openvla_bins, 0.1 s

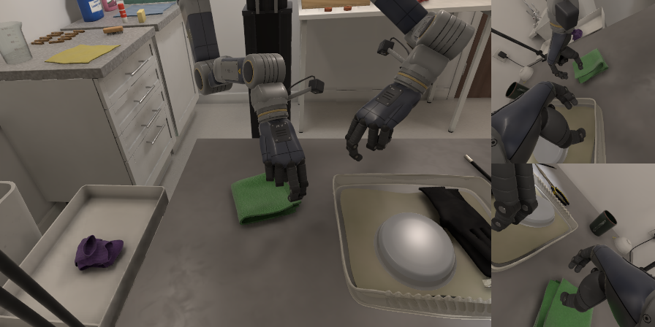R 92 45 658, 9 82 56, 21 54 -82, 47, tips 15 16 124, 24 77 125, 6 78 125, -10 40 66, -22 39 59. L 254 -31 662, 8 80 60, 91 -30 29, 46, tips 15 -16 124, 24 -77 126, 7 -77 125, -10 -40 66, -21 -39 59. Base. Camera 1267, -8 -80 -60

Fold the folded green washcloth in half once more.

125 127 127 130 120 123 125 128 128 128 128 128 128 128 128 128 128 128 128 128 128 128 125 129 129 128 130 130 122 128 128 128 128 128 128 128 128 128 128 128 128 128 128 128 128 128 128
